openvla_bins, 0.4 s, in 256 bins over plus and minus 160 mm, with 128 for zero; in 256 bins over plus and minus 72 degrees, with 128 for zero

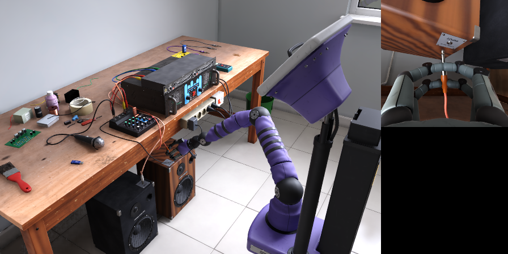R -121 144 2006, -79 33 52, -24 61 -75, 0, tips 18 -6 129, 18 4 129, -18 11 130, -18 -12 130. Camera 1613, -1 -86 -51

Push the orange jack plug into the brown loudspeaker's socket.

127 130 127 118 133 134 0 128 124 132 128 133 136 128 133 135 128 123 135
